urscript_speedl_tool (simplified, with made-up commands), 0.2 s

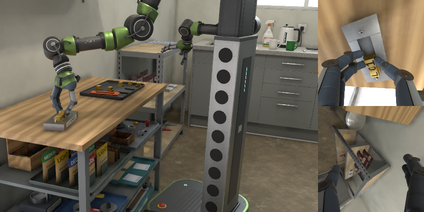R 96 283 2038, -53 63 56, -82 -54 -18, 126, tips 0 -75 146, 12 74 147, -12 74 147. L -355 393 1241, -11 99 0, 89 10 -44, 19, tips 0 15 146, 12 -25 147, -12 -16 145. Base. Camera 450, 1 28 96, 100 -4 0

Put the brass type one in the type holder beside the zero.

right: speedl(in_tool([0.000, 0.000, 0.000, 0.00, 0.00, 0.00]), a=5)
right: rq_move(0)
right: set_thumb([0.000, 0.000, 0.000])
right: set_index([0.000, 0.000, 0.000])
right: set_middle([0.000, 0.000, 0.000])
left: speedl(in_tool([-0.003, -0.004, 0.013, -0.19, 0.08, 0.00]), a=5)
left: rq_move(248)
left: set_thumb([0.000, 0.000, 0.000])
left: set_index([0.000, 0.000, 0.000])
left: set_middle([0.000, 0.000, 0.000])
set_base([0.000, 0.000, 0.00])
